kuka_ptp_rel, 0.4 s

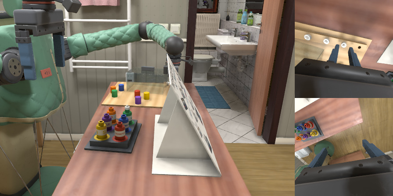R joints 11 113 6 99 116 -102 11, 557 -684 318, 0 0 -100, 0 -100 0, 110. L joints 104 29 -98 99 101 -87 74, 770 22 63, -1 0 -100, 9 -100 0, 29. Torso joints 467. Camera 882 -1206 453, -18 93 -34, 98 19 1

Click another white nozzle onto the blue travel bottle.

R: PTP_REL {A1 -0.10, A2 0.06, A3 0.06, A4 -0.01, A5 0.04, A6 0.03, A7 0.02}
L: PTP_REL {A1 -0.61, A2 0.01, A3 -0.21, A4 -0.03, A5 -0.58, A6 0.43, A7 -0.05}
